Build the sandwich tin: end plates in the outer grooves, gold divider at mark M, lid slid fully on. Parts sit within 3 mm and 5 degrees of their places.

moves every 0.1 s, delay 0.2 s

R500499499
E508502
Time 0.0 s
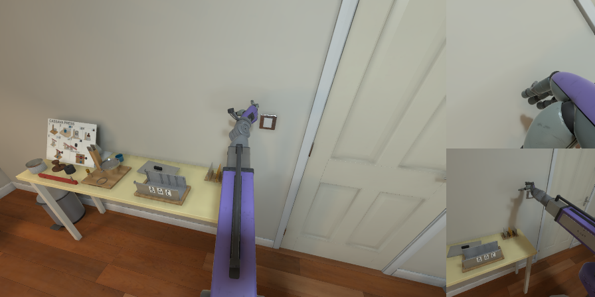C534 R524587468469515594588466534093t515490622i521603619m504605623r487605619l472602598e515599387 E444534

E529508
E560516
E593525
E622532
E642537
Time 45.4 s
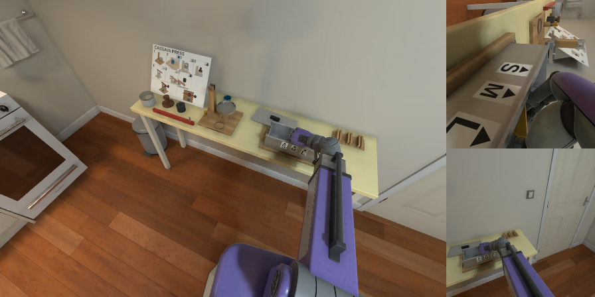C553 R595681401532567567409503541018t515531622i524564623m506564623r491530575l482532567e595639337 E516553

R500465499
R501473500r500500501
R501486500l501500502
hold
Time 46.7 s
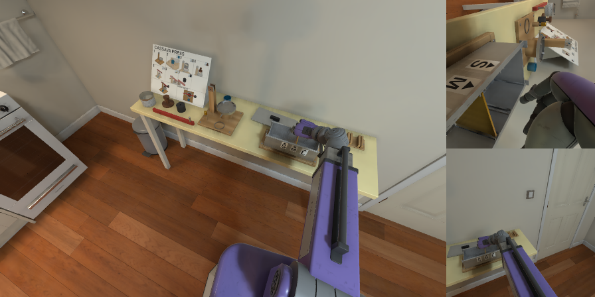C553 R595668401532567567409503541049t515505625i519594622m505544604r491531579l482532570e595628336 E516553

hold
R500499502499500500500t500501500i500498501
R496498515496501502500t500505500i500495502
R491496531493502504500t500508500i500492502
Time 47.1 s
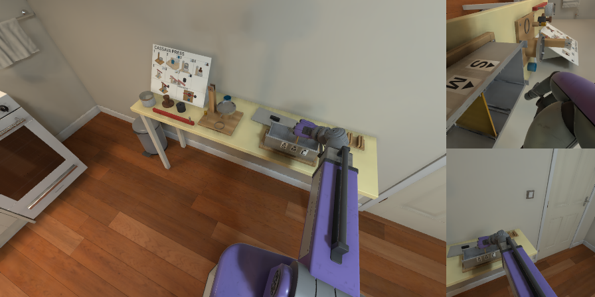C553 R595668401532567567409503541064t515490622i515603618m507536587r491531579l482532570e595628336 E516553

R487495546490503506500t500510500i500491503
R485494554488503508500t500503500i500500501
R483493558487503508500t500505501i500496501m500499499r500500498l500500499
R483494558487503508500t500501500i499500500m499500500r500500499l500501500
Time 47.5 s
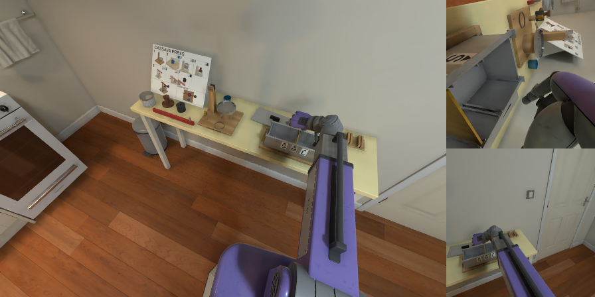C553 R592667414530575559410503543051t515500622i515594621m507536587r491531579l482532570e594625349 E516553

R484494558488504508500t500504500i500496501l500500501
R484495557488504508500i500497501
R484501556488503508500t500501500
R486511551489503507500t500507500i500491501m501499498r500499497l501500498
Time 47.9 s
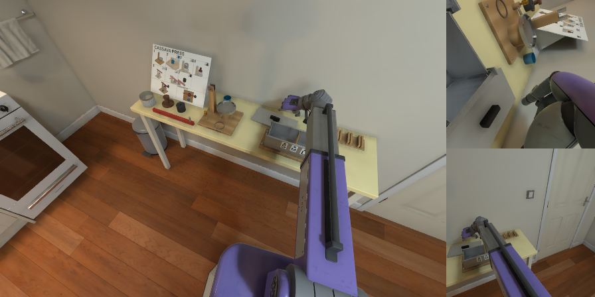C553 R585666437524587543412501547047t515503622i515593622m506536586r491531578l482532570e592620377 E516553

R490530536493502505500t500501500i500499500m501500500r500500499l501501500
R495544519497501503500t500503500i500496501l501500500
R498545505t500498500i500504500m500501501r500500501l500500502
R500536500l500500501
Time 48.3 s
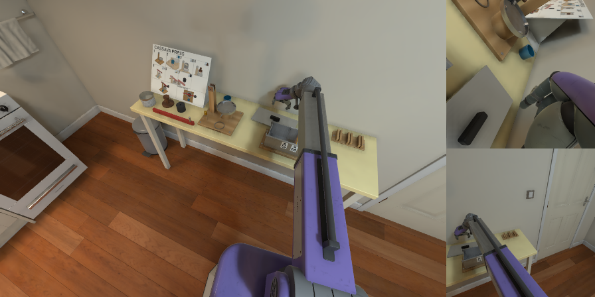C553 R580674454518594530413501550040t515506622i515587622m507536586r491531577l482532569e591622402 E516553

R500520498500500500500
R500508498
hold
hold
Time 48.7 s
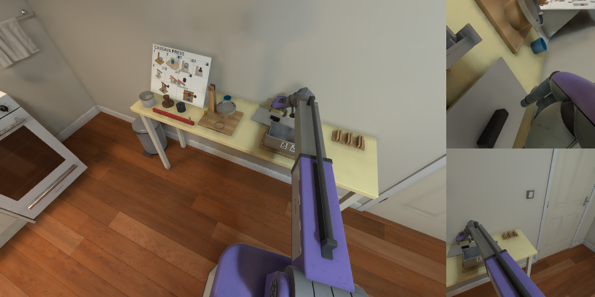C553 R580686455517594529413500550043t515505622i515590622m507537587r492531578l482532570e591635405 E516553

hold
R501507498501500500500
R501514497
R501518497
R501515498t500502499i500498500
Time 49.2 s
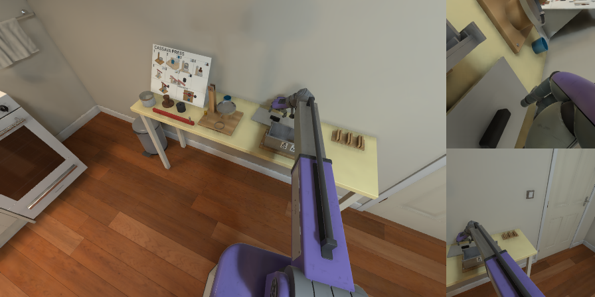C553 R580688454517594530413500550043t515505622i515590622m507537587r492531578l482532570e591636405 E516553

R501514499t500505500i500495501
R501511499i500497501
R500507499i500497500
Ri499500500
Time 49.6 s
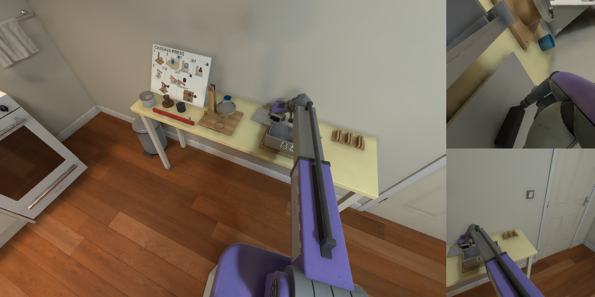C553 R580695454517594530413500550039t516508622i515587623m507537587r492531578l482532570e591642404 E516553

hold
Rt500501499
R501499499t499502499i500499500
Rt500502500i501500500
Rt500502500
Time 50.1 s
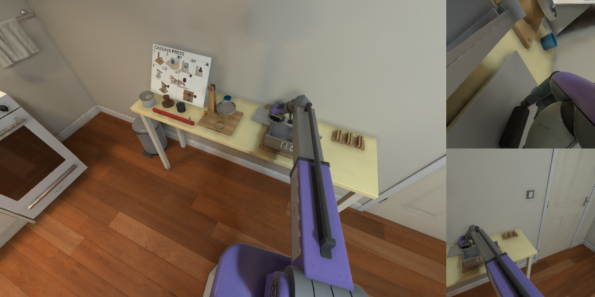C553 R580696454517594530413500550037t515511622i515588622m507537587r492531578l482532570e591643404 E516553

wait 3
Rt500504500i500485501m500499499r500500499l501500499
Rt501514499i501475500m500498496r500499496l501500497
Rt501523496i502469498l502499496
Rt502525495i502474498m500498496r500499496l502499496
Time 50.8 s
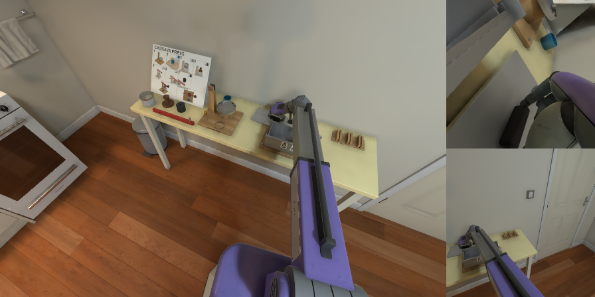C553 R580696454517594530413500550034t515513622i515586623m507536586r492531578l482532570e591643404 E516553

Rt502527494i502477497m500498496r500499496l502500496
Rt502525495m500499496r500499496l501499496
Rm500499496r500499496l501499496
Ri502478498m500499496r500499496l501499496
